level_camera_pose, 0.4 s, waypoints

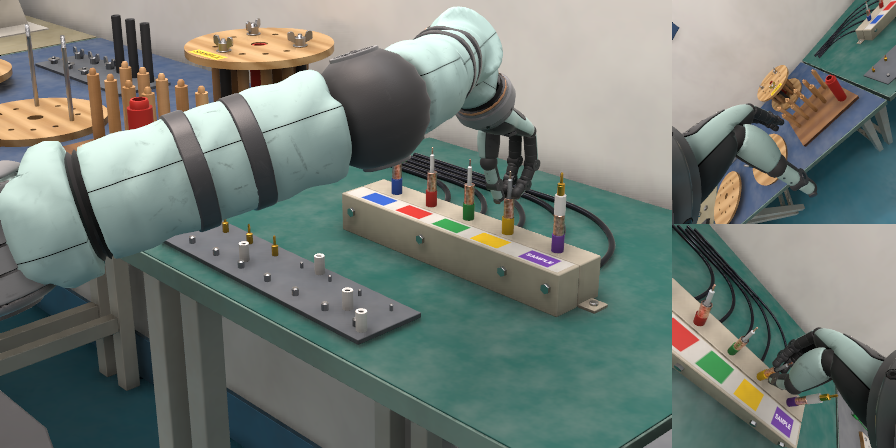R 180 440 1167, 1 100 1, 75 -2 66, 8, tips 13 28 104, 20 48 104, 5 49 104. L -520 254 1427, 0 100 0, -75 0 -66, 81, tips 13 10 103, 18 -89 104, 3 -90 105. Base. Camera 544, -1 38 93, 100 2 0
R545610542501600501575498566008t500500500i500500500m500500500 L370564607500600500425500434081t500500500i500500500m500500500 B500500500

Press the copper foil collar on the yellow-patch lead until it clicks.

R545604542500600500575500566022t500497500i501509501m500507501 L371564607
